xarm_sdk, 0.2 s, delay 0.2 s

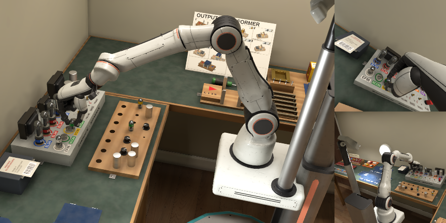R 751 91 127, 1 0 -100, 100 -5 1, 4, tips 21 48 176, 23 83 178, 9 64 89, -14 60 80, -31 59 73. Base. Camera 232 1339 1152, 10 -81 -58, -98 -19 9
arm.set_servo_cartesian([751.0, 90.9, 126.7, 179.5, -0.1, 87.1])
arm.set_gripper_position(28)
arm.move_thumb(21.3, 47.7, 176.1)
arm.move_index(22.9, 83.4, 178.1)
arm.move_middle(9.5, 63.6, 89.4)
arm.move_ring(-13.9, 60.3, 80.1)
arm.move_little(-31.0, 59.3, 72.7)
base.move(0.0, 0.0, 0.0)

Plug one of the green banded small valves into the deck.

arm.set_servo_cartesian([774.6, 114.6, 119.6, 179.1, -0.2, 86.1])
arm.set_gripper_position(0)
arm.move_thumb(23.6, 69.7, 168.6)
arm.move_index(25.7, 60.7, 169.9)
arm.move_middle(9.4, 63.2, 89.5)
arm.move_ring(-13.9, 59.9, 80.4)
arm.move_little(-30.2, 58.9, 73.1)
